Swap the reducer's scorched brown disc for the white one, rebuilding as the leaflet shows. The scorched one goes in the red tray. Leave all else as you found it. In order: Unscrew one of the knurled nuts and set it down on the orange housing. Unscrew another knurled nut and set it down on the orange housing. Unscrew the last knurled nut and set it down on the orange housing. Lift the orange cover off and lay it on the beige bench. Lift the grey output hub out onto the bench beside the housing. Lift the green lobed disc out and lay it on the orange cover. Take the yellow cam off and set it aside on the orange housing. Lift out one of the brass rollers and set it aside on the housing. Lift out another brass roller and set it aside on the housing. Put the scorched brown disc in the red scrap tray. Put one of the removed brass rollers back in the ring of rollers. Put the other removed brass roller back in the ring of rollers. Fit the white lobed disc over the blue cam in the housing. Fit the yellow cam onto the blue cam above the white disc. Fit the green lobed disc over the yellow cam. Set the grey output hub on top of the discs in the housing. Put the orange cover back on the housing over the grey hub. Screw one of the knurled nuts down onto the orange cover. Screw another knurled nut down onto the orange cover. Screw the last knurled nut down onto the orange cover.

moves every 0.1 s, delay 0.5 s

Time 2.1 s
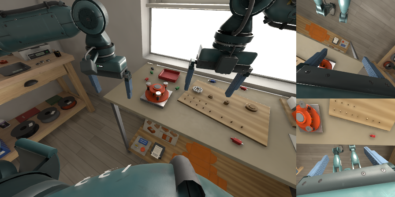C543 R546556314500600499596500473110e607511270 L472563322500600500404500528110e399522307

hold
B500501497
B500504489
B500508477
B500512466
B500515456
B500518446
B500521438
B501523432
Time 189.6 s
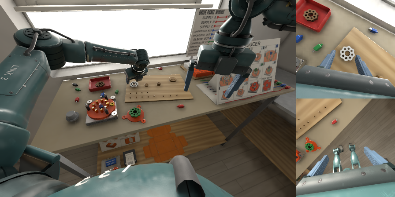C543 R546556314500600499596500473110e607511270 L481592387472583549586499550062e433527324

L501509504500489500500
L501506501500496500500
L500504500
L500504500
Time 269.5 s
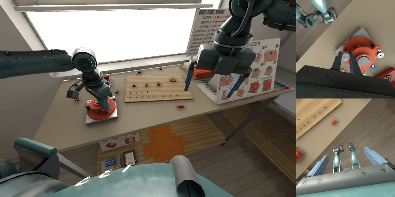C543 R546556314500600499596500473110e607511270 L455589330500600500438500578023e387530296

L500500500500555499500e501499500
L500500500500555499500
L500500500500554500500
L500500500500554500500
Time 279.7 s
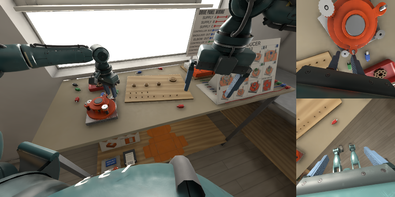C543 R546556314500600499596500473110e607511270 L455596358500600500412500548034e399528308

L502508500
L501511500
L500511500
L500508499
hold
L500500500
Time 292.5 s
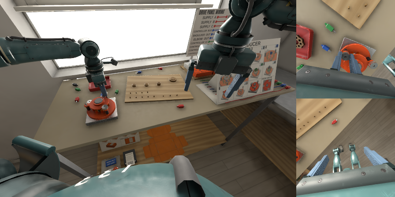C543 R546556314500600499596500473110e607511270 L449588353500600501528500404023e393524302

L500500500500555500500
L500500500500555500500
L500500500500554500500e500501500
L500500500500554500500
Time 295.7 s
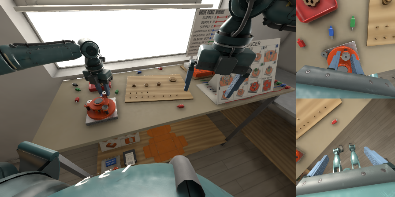C543 R546556314500600499596500473110e607511270 L449589353501600500600499492032e392530302

L500500500500446501500
L501500500500446500500
L500500500500446500500e500499500
L500500500500446500500
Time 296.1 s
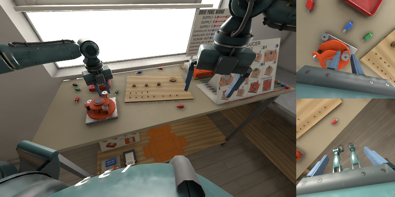C543 R546556314500600499596500473110e607511270 L449589353501600500574499568032e392529302

L500500500500445500500e500496499
L500501500500445500500
L500500500500446500500
L500500500500446500500e501496500
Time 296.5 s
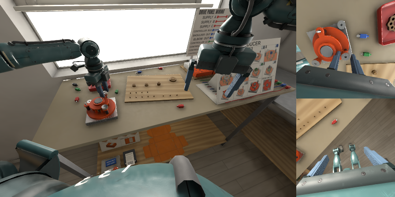C543 R546556314500600499596500473110e607511270 L449589353500600500502500600032e392528302

L500500500500446500500
L501499500500446500500
L500500500500445500500
L499500500500445500500e500496499
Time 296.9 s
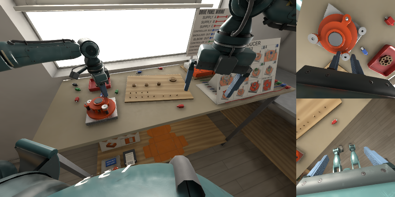C543 R546556314500600499596500473110e607511270 L449589353501600501428500569032e392527302

L500500500500446500500
L501499500500446500500
L500500500500446500500
L499501500500446500500e500496499
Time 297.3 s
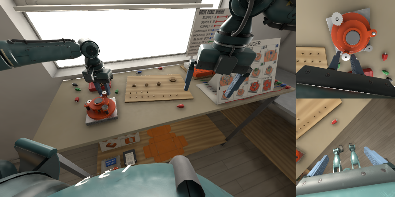C543 R546556314500600499596500473110e607511270 L449588353500600501400500495032e393527302

L499501500500446500500
L500499500500445500500
L500500500500445500500
L500500500500450500488e501497500
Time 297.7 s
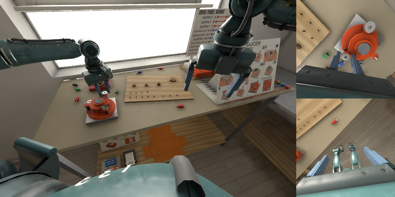C543 R546556314500600499596500473110e607511270 L449588353500600501436501424032e393526302

L500500500500468500500
L501500500500487500500
hold
hold
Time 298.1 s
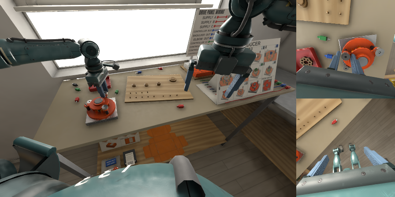C543 R546556314500600499596500473110e607511270 L449589353500600500512500401032e393525302

L500500500500500500496
hold
hold
L500500500500523500500
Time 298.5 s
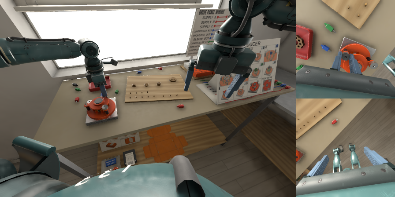C543 R546556314500600499596500473110e607511270 L449589353500600500541500409023e393524302

L500500500500546500500e500500500
L500500500500554500500
L500500500500554500500
L500500500500555500500
L500500500500555500500e499500499
L500500500500555500500
L500500500500554500500
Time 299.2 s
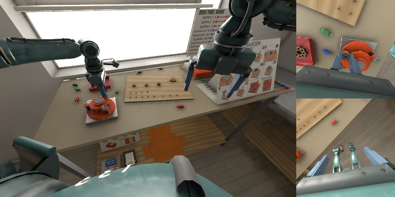C543 R546556314500600499596500473110e607511270 L448589353500600500498500400023e393524302

L500500500500554499500
L500500500500555499500e499501499
L500500500500555500500
L500500500500555500500
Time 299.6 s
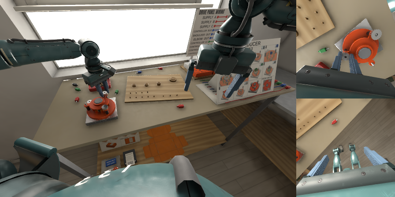C543 R546556314500600499596500473110e607511270 L449589353500600501425500433023e393525302

L500500500500555500500e499502500
L500500500500555500500
L500500500500554500500
L499500500500555500500e499501499
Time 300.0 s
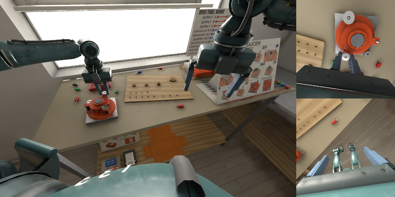C543 R546556314500600499596500473110e607511270 L449589353501600500400501509023e393526302

L499500500500555500500
L499500500500555500500
L499500500500555500500e500500500
L499500500500554500500
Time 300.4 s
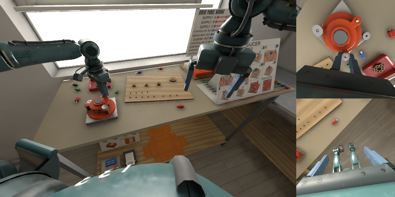C543 R546556314500600499596500473110e607511270 L449589353501600500439500579023e392528302

L499500500500554500500
L499500500500555500500e500500500
L499500500500555500500
L499500501500555500500
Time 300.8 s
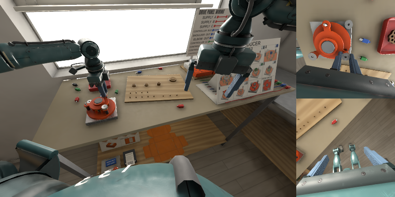C543 R546556314500600499596500473110e607511270 L449589353501600500517500599023e392528302

L499500501500554500500
L499500501500554500500e500500500
L500500501500555500500
L500500501500551500510
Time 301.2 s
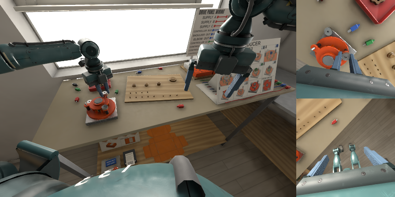C543 R546556314500600499596500473110e607511270 L449589353500600500584499555023e392529302

L500500501500531500509
L500500501500506500500
L500500501500478500500e501495500
L500500501500456500500
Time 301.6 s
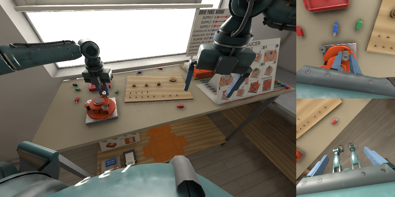C543 R546556314500600499596500473110e607511270 L449589353500600500597500476023e392530303

L500500501500446500500
L500500499500444500500
L500500499500445500500e501496500
L500500500500446500500
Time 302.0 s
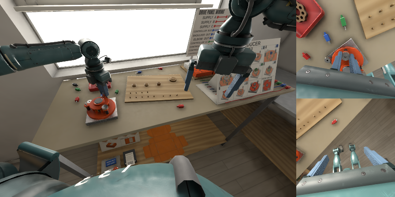C543 R546556314500600499596500473110e607511270 L449589353500600500585500447023e392530303

L500500501500446500500
L500500500500446500500
L500500500500446500500e501496500
L500500500500446500500
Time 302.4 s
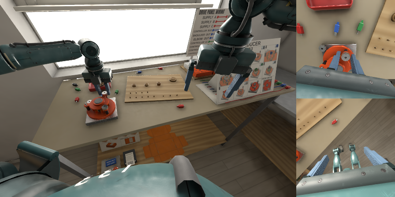C543 R546556314500600499596500473110e607511270 L449589353501600500597499523032e392529302

L501499500500445500500
L500500499499446500500
L500500500499446500500e501496500
L500500500500446500500
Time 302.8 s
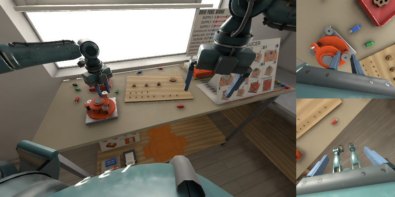C543 R546556314500600499596500473110e607511270 L449589353501600500550499587032e392528302

L500500500500445501500
L500500500500445500500
L500500500500446500500e501496500
L500500500500446500500
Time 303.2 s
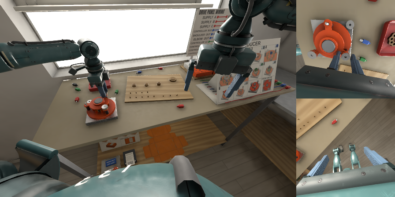C543 R546556314500600499596500473110e607511270 L449589353501600500471500596032e392528302

L500500500500446500500
L500500500500446500500
L500500500500446500500e501497500
L500500500500446500500
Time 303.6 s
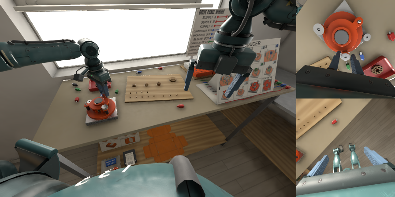C543 R546556314500600499596500473110e607511270 L449589353501600501410500544032e392527302

L500500500500445500500
L500500500500445500500e501496500
L500500500500446500500
L500500500500446500500
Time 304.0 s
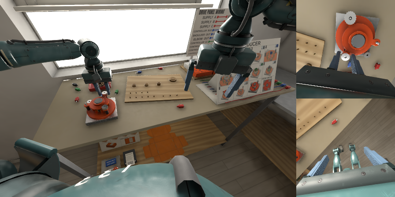C543 R546556314500600499596500473110e607511270 L449589353500600501406501465032e393526302

L500501500500446500500e501497500
L500500500500449500488
L500499500500467500500
L500500500500487500500
